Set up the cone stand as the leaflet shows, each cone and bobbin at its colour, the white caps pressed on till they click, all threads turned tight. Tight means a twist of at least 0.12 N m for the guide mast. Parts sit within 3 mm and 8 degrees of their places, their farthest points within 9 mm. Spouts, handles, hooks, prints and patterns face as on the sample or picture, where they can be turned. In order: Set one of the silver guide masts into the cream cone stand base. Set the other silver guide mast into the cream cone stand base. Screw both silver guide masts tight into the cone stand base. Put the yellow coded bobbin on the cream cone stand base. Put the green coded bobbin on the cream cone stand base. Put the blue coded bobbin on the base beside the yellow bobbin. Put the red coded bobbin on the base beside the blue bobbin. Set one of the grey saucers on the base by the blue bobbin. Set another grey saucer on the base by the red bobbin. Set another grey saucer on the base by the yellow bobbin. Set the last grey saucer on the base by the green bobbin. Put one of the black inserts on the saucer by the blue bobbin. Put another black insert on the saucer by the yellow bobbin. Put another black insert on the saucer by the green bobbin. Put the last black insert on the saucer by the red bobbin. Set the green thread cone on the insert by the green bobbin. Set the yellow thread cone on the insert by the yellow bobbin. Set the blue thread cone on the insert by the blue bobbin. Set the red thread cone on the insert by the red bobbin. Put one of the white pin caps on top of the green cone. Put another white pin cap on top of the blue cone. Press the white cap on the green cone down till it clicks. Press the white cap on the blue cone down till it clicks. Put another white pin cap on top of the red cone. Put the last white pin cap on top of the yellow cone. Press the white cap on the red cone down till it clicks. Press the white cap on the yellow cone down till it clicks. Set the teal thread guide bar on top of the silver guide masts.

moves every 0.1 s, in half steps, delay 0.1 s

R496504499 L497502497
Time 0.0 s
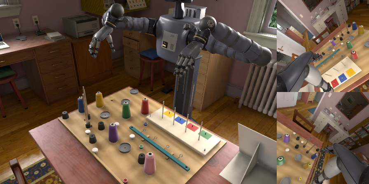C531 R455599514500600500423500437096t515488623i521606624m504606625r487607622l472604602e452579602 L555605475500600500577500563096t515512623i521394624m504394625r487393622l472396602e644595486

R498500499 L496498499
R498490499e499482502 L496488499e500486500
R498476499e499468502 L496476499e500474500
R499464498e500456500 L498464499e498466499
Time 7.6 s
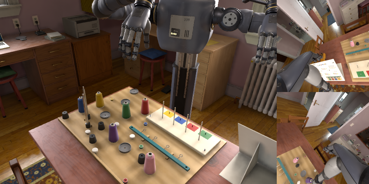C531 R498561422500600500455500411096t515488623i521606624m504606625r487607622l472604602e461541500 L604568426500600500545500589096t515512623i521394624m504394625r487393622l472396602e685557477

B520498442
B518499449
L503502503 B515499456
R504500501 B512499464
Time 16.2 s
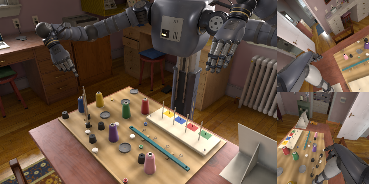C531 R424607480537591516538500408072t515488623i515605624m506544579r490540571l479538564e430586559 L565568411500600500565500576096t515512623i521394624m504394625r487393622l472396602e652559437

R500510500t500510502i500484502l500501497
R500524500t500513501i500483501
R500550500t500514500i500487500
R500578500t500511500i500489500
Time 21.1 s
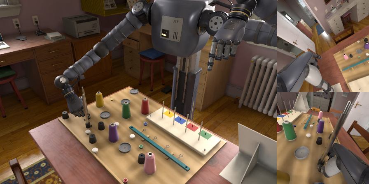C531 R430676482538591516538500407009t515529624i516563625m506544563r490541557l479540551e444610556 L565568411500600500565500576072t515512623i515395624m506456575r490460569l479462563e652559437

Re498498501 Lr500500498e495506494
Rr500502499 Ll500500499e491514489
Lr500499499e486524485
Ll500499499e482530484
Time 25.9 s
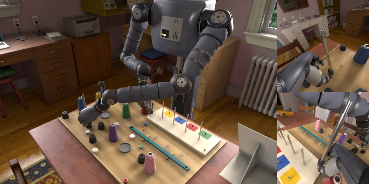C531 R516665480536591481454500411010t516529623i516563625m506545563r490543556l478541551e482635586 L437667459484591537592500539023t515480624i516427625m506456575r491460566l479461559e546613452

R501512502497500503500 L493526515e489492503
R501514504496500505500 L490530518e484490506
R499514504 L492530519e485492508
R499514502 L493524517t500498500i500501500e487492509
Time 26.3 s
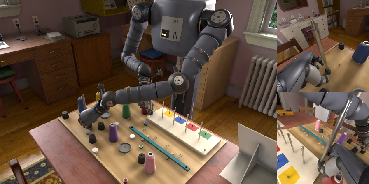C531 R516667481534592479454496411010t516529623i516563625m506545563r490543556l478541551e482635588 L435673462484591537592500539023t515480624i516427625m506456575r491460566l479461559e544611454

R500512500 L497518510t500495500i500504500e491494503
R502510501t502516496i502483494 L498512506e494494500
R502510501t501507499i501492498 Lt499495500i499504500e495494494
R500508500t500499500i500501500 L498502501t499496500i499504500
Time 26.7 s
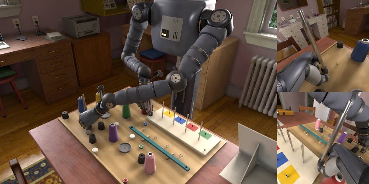C531 R516669481533592479454496411010t516529624i516563625m506545563r490543556l478541551e483635589 L434676464484591538592500539017t515475624i516430625m506456575r491460566l479461559e542610455

Rt500499500i500502500 Lt500496500i500505500e496492493
R500502500t500498500i500503500 Lt500496500i500505500
Rt500497500i500503500 L501504498t500496500i500505500
Rt500493500i500507500m500499504r500499502l500499502 Lt501495499i501505499m500500499
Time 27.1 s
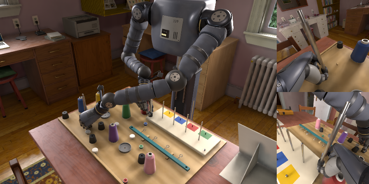C531 R516670481533592479454496411014t516526624i516566625m506545563r490543556l478541551e483635589 L434676464484591537592500539012t515472625i515434626m506457575r491460566l479461559e541609454

Rt500495500m500499506r500498506l501498505 L500504500t501488496i502512496m500500497r499500497l500499498
Rm500500506r500499504l500499504 Lt502481493i503519493l501500497
Rt499499500i499501500m500500506r500497504l501498503 Li503519493m500500497r500500497l501500497
Rm500500505r500498504l500499504 Lt502480494m500500497r500500497l501500498
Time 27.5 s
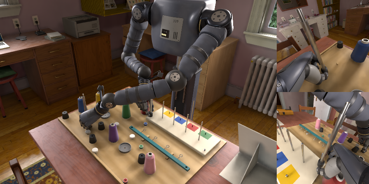C531 R516670481533592479454496411022t516521624i516573625m506544569r490541560l478540555e483635589 L434676464484591537592500539009t515470624i515436625m506456572r490460563l479461557e541609454

Rm500500504 Li503519494m500500497l500500498
Rl500501503 Lt501480494m500500497r500500497l500500498
Rr500500502 L500504500m500500497l500500498
Lt501481494m500500497r500499497l500499498
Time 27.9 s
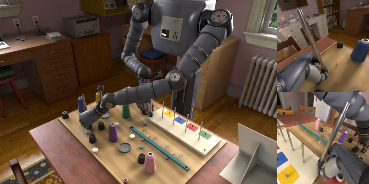C531 R516670481533592479454496411022t515521624i515573625m507544574r490539564l478539559e483635589 L434676464484591537592500539009t515470624i516436625m506456568r490460560l479461554e541609454

Rr500501501
Rr500501501 Lt502481494m500500497r500499498l500499498
L500502500
R500492500e496490499 L500492500e498484493
R500476500e496474499 L500478500m500499498r500499499l500499499e497468495
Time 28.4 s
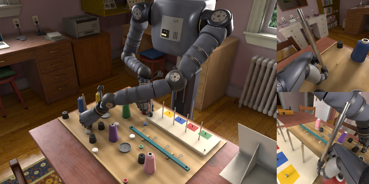C531 R516670481533592479454496411022t515521624i515573625m507544574r490540566l478539559e483635589 L434676464484591537592500539009t515470624i516436625m506456564r490459557l478459552e541609454

R500462500e498460499 L498460499e499456498
R502452501e501456498 L500450500e502452494
R502448501e499456498 L500444500r499499499e503452490
R500454500e499458498 L500452500e502454494
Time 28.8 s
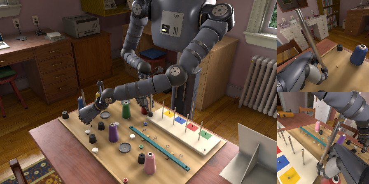C531 R516662481533592479454496411022t515521624i515573625m507544574r490540566l478539559e483627589 L434668464484591537592500539009t515470624i516436625m506455562r490458556l478458551e541601453

R500458500e498458499 L498458499e501456498
R500462500e500458500 L500464500e500458500
R500460500e500458500 L500460500e501456498
R500462500e500458500 L500460500e501456498
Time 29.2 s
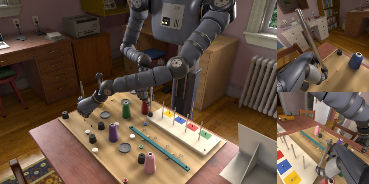C531 R516652481533592479454496411022t515521624i515573625m507544574r490540566l478539559e482618588 L434658464484591537592500539010t515470624i516436625m506455562r490457556l478458551e541592453

R500462500e500458500 L500462500e498456499
R500472500e500458500 L500472500e497458503
R500484500e500470500 L500484500e496472505
Re500488500
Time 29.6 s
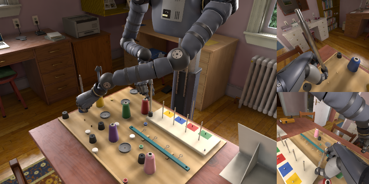C531 R516643481533592479454496411022t515521624i515573625m507544574r490540566l478539559e482609588 L434650464484591537592500539010t515470624i516436625m506455562r490457556l478458551e541583453

hold
R500502500
hold
hold
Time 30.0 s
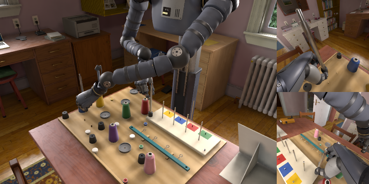C531 R516643481533592479454496411022t515521624i515573625m507544574r490540566l478539559e483608589 L434649464484591537592500539010t515470624i516436625m506455562r490457556l478458551e541582454

L509502497
L524502490e523500471
L549504481500498500500e550508452
L577506473500494500500e580518441
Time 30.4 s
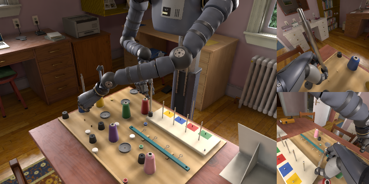C531 R516643481534592479454496411022t515521624i515573625m507544574r490540566l478539559e483608589 L438649463484591537592500539009t515470624i516436625m506455562r490457556l478458551e543582451

L600510467500488500500
L606510465500482500500
L609510464502480501500
L608510466502478499500t503481494r500499500
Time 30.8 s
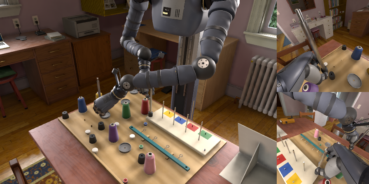C531 R516643481534592479454496411022t515521624i515573625m507544574r490540566l478539559e483608589 L459651456480592535587501548009t515470624i516436625m506455562r490457556l478458551e564588441

L608510466501478498500
L608510466500480500500e610508489
L609512464500480500500e609500493
L608512466500480500500e606496500
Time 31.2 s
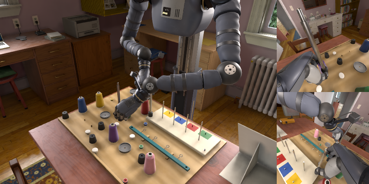C531 R516643481534592479454496411022t515521624i515573625m507544574r490540566l478539559e482608589 L482652448475591532579500562010t516470624i516436625m506455562r490457556l478458551e589592438

L608512466500478500500e605490506
L608510466502478501500
L606510465502480501500
L607512463501480498500
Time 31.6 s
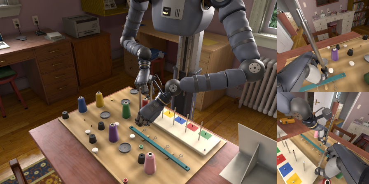C531 R516643481534592479454496411022t515521624i515573625m507544574r490540566l478539559e483607589 L505654441470591527568500574010t516470624i516436625m506455562r490457556l478458551e612590440

L609512464501478498500
L609512464500478500500
L608512466500478500500e579456515
L606510465500478500500e573452514
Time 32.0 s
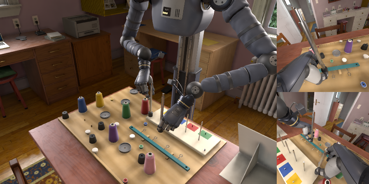C531 R516643481534592479454496411022t515521624i515573625m507544574r490540566l478539559e483608589 L529656433466591522555500584010t516470624i516436625m506455562r490457556l478458551e631584444

L607510463500478500500e568450516
L608512466500480500500
L608512466500480500500
L606514465500480500500
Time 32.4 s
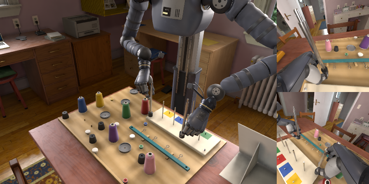C531 R516643481534592479454496411022t515521624i515573625m507544574r490540566l478539559e483608589 L552658425463591517541500591010t516470624i516436625m506455562r490457556l478458551e646574448

L598518467500482500500
L586522471501488498500
L561526478499494498500e517486513
L531530488e505506512
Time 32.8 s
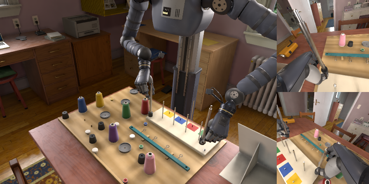C531 R516643481533592479454496411022t515521624i515573625m507544574r490540566l478539559e483608589 L572662418462591513531499595010t516470624i516436625m506455562r490457556l478458551e655567453

L509526498500498500500e500512508
L500512500
hold
hold
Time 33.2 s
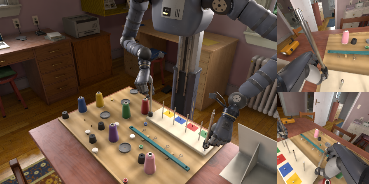C531 R516643481533592479454496411022t515521624i515573625m507544574r490540566l478539559e483608589 L574665418461591512530500595010t516470624i516436625m506455562r490457556l478458551e656568455

hold
L499506502498500499500
L499510502
L501512502498500499500
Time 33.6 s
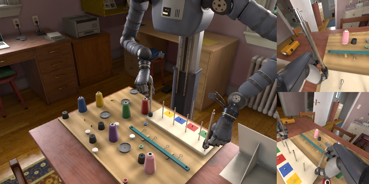C531 R516643481533592479454496411022t515521624i515573625m507544574r490540566l478539559e483608589 L574666418462592512530500595010t516470624i516436625m506455562r490457556l478458551e655569455

L501514502496500499500
L501514502
L500512500
L498510499
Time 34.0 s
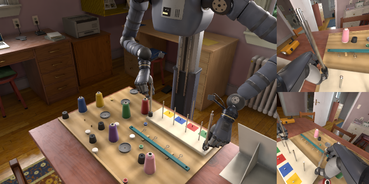C531 R516643481533592479454496411022t515521624i515573625m507544574r490540566l478539559e483608589 L574668418462592510530502595010t516470624i516436625m506455562r490457556l478458551e655571458

L498510499t501486496i501515495
L500508500t500495499i500505499
L502506501t500501500i500499500
Lt500502500i501498500
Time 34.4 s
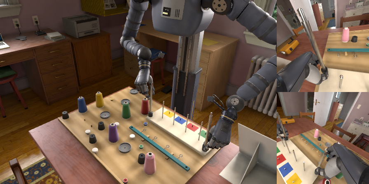C531 R516643481533592479454496411022t515521624i515573625m507544574r490540566l478539559e483608589 L574670418462592510530502595011t516471624i515435626m506455562r490457556l478458551e655573458

L500502500t500503500i501497500
Lt500504500i501496500
Lt500507500i500494500m500501505r500502503l501501504
Lm500501506r500501503l500501503
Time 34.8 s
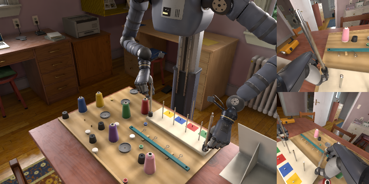C531 R516643481533592479454496411022t515521624i515573625m507544574r490540566l478539559e483608589 L574670418462592510530502595017t516475624i516431626m506455562r490457556l478458551e654573459

Lt499504500i499497500m500500506r500502506l501502506
L500500500m500500506r500500504l500501503
L500484500m500500506r500500504l500500503
L500464500r500500502l500500502
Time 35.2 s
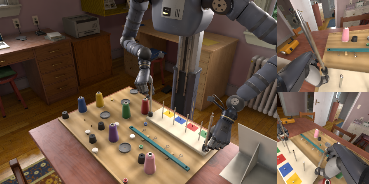C531 R516643481533592479454496411022t515521624i515573625m507544574r490540566l478539559e483608589 L574669418462592510530502595023t515480624i515427626m506456571r490459562l478461557e655573459

L500456500r500500502
L500464500l501500501
L500480500r500500501l501500501
L500494500r500501501
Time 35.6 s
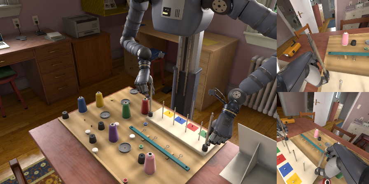C531 R516643481533592479454496411022t515521624i515573625m507544574r490540566l478539559e483608589 L574661418462592510530502595024t515480624i515427626m506456574r490459564l478460558e657566455

hold
Lr500501501
R500500500t500503500i500496500 Lt500496500i500504500
R500492500501500502500i501495499 L500492500501500498500t500495499i500505499
R501480498504496507500t500501500i500497500 L500476500501498496500t500498500i500503500
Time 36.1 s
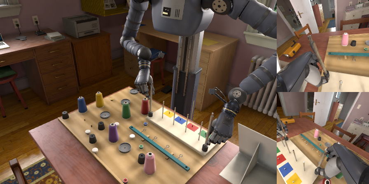C531 R516643481533592479454496411020t515522624i515571626m507544574r490540566l478539559e483608589 L574660418462592510530502595021t515478624i515429626m506456574r490460566l479461559e657565455

R503464497508492515500t500504499i500495499 L498450499498492491500t500495499i500506499
R504452495513486520500t501511498i501489498m500500498r500500497l501500498 L496428501496484484500t500500501i499500500e495432455
R506444495515484525500t500501500i500498500m500500501r500500499l501500500 L495414503496478480500t500495499i500506499e490428451
R506442495516482530500t500497501i500505501r500500501 L496408501497476476500t500501500i500498500
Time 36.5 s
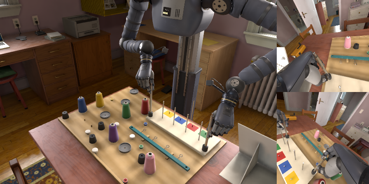C531 R516634480523597488461497408008t515529623i516562624m507544573r490540565l479539558e482609582 L574648418469595506522501598016t515475624i515432625m506456574r490460566l479461559e657555448

R506444495514482529500i499507501 L496406501497474474500
R505448497511484526500r500500501 L496404501497474474500
R504458499509488519500e495496440 L496408501499476475500
R502470501507492512500e495494455 L496416501501478475500
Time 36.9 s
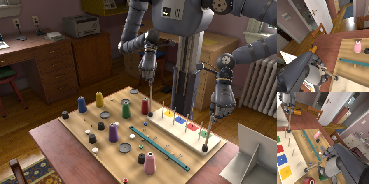C531 R517622480504600498473499404017t515525624i515569625m507544575r490540566l479539559e481610567 L574627418487599500503501600016t515475624i515431625m506456574r490460566l479461559e655546442

R500484500 L494440500501482482500
L492470498502488488500
L494500498502494492500
L498520499501496496500
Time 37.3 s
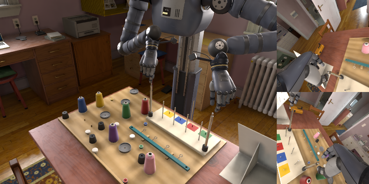C531 R516619480500600500475500403017t515524624i515569625m507544575r490540566l479539559e480609562 L574616418499600500491500600017t515475624i515431625m506456574r490460566l479461559e652553441

L500520500
hold
R500502500
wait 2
Le502512509
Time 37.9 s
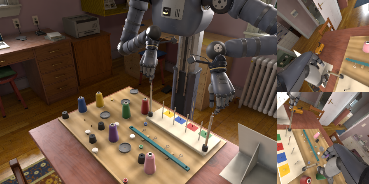C531 R517619480500600500475500403017t515524624i515569625m507544575r490540566l479539559e481609562 L574619418500600500490500600017t515475624i515431625m506456574r490460566l479461559e651558442

L498502499e505534525
Le504550537
Le502556542
Le499560546
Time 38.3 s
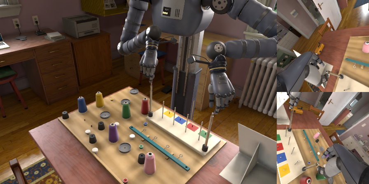C531 R517619480500600500475500403017t515524624i515569625m507544575r490540566l479539559e481609562 L573619418500600500490500600017t515475624i515431625m506456574r490460566l479461559e652564447

Le495564551
Le488566555
Le489550543
hold
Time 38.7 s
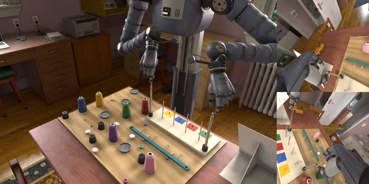C531 R517619480500600500475500403017t515524624i515569625m507544575r490540566l479539559e481609562 L573619418500600501490499600017t515475624i515431625m506456574r490460566l479461559e651578458

L500502500
hold
hold
L500504500
R500508500 L500510500
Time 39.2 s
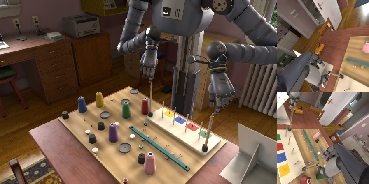C531 R517619480500600500475500403017t515524624i515569625m507544575r490540566l479539559e481609561 L573619418500600500490500600017t515475624i515431625m506456574r490460566l479461559e650581460

R500516500t500505500i500497500 L500516500t500497500i500503500
R500524500i500496500 L500522500t500496500
R500526500t500505500i500496500 L499526502i500503500
R499520502t500501500i500498500 L499520502t500497500i500503500
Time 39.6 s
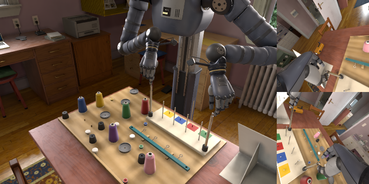C531 R517621480500600500475500403012t515528624i515567625m507544575r490540566l479539559e481610563 L574622417500600500490500600013t515473624i515433625m506456574r490460566l479461559e650581461

R500512500t500504499i500496499m500500499r500500499 L500510500i500503500
Rt500501500i500498500r499500500 L500504500i500501500
Rt500502500i500498500r500500499 Lt500494499i500506499m500500498r500500498l500500499
Rt500506499i501494499m500500498r500500498l500500498 Lt500501500i500501500m500500501r500500501l500500501
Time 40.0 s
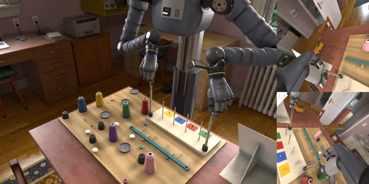C531 R517624480500600500475500403007t515531624i515563625m507544574r490540566l479539559e480610564 L573624418500600500490500600009t515470624i516436625m506456574r490460566l479461559e650582462

Rt500501500i500499500m499500500r501500500l500499500 Lt500497499i500504499m500500499r500500499l500500499
R499504502t500498500i500502500r500500501l500500501 L500504500t500501500i500499500m500500501r500500501l500500501
R499514502i499503501 L500514500t500496499i500504499m500500499r500500499l500500499
R500526500t500498501m500500501 L500526500t501492498i501507498m500500497r500500497l501500497
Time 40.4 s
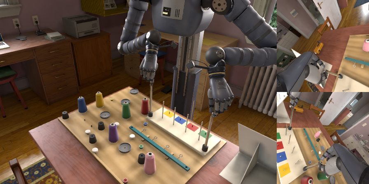C531 R517624480500600500475500403004t515533624i516561625m506544573r491540565l479539559e480610565 L573624418500600500490500600005t515468623i516439624m507456573r490460565l478461559e650582462

R500526500 L499526502t500491498i501508498l501500497
R498522499500496500500 L500522500t501494499m500500497r500500497
R498514499500478500500 L502518501500496500500t500499500i500499500m500500497r500500497l500500498
R499508498500454500500 L502516499500492500500m500500497l500500498
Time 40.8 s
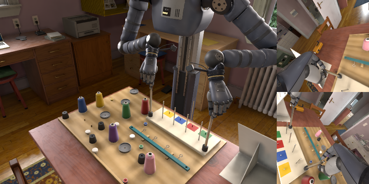C531 R517629480500600500476500403007t515531625i515563625m506544574r490540566l479539560e480610567 L573627418500600500490500600000t515463622i516443623m507456570r490460562l479461556e650583464

R499504496500424500500e408458493 L501516496502486499500i500502500m500500497r500499498l500499498
R499502496500402500500 L499510496501482498500t500497499i500505499m500500497r500499498l500499498
R498500499501392498500 L501506498500482500500t500495499m500500497r500499498
R500500500501390498500 L500504500500482500500t501496500i500501500r500499498l500499498
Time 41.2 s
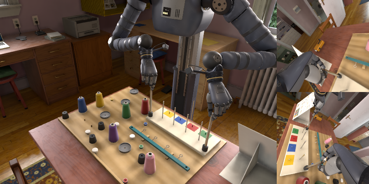C531 R517630480499600500527500404007t515531625i515563625m506544574r490540566l479539560e463602566 L573629418500600500481500598001t515466623i516443624m507456566r490459559l479460554e647587465

R500500500501390498500 L502504499500480500500t501498500i500499500
R501500498501388498500 L502506499500480500500t501499500i500499500m500500501r500499500l501500500
R501500498501388498500e481454417 L501506498500480500500t501500500i500498500m500500502r500500502l501501502
R502500499501388498500 L501504498500480500500t501500500i499498501m500500504r500500503l500501503
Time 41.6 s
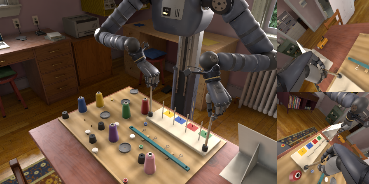C531 R516630480499600500588501453007t515531625i515563625m506544574r490540566l479539560e448587553 L573629418500600500468500595002t515465624i516442624m507456565r490458558l478459552e643591466

R502502499501388498500 L500502500500482500500t500501500r500501503l500501503
R501500498501390498500 L500502500500482500500t500504501i499497501m499500505r500500504l500500504
R502500501502390501500 L500502500500482500500m499499504r499500504l500500503
R502502501502390501500 L500502500500482500500
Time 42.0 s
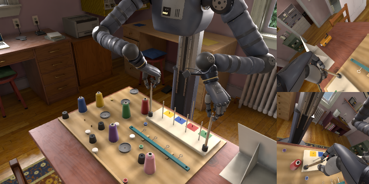C531 R516629480500600499595500532007t515531625i515563625m506544574r490540566l479539560e451581534 L573629418500600500455500589005t515467624i515439625m507456569r490459562l479460556e638595467

R500502500500388500500 L500502500501480498500t500501500m500500502r500500502l500500502
R500502500500392500500t500506500i501496500e540450414 L500502500501480498500t500495500i500504500m500501503r500501502l501501502
R500502500501412502500i501495500e531442426 L500502500500486500500t500494500
R500502500501436502500t500506500i501495500e523446444 L500502500500490500500i501505500
